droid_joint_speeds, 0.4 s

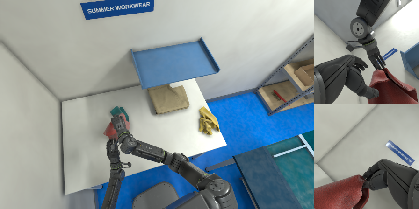R joints 33 -1 -45 91 -35 -60 53, 632 37 316, 67 1 -74, 74 2 67, 3, tips 8 34 105, 18 48 107, 3 51 108, -11 40 102, -23 42 92. L joints 9 20 -41 83 39 54 -23, 533 83 251, 96 -29 2, 2 0 -100, 63, tips 13 -2 105, 18 -77 105, 3 -77 105, -10 -78 102, -23 -79 90. Torso joints 872. Base. Camera 219 26 1214, 39 -26 -88, -46 -89 6

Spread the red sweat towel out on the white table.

[0.00, 0.00, 0.00, 0.00, 0.00, 0.00, 0.00, 1.00, 0.000, 0.000, 0.000, 0.000, 0.000, 0.000, 0.000, 0.000, 0.000, 0.000, 0.000, 0.000, 0.000, 0.000, 0.000, 0.01, -0.25, 0.04, -0.19, -0.06, 0.17, -0.20, 0.22, 0.000, 0.000, 0.000, 0.000, 0.000, 0.000, 0.000, 0.000, 0.000, 0.000, 0.000, 0.000, 0.000, 0.000, 0.000, 0.000, 0.000, 0.000, 0.000]
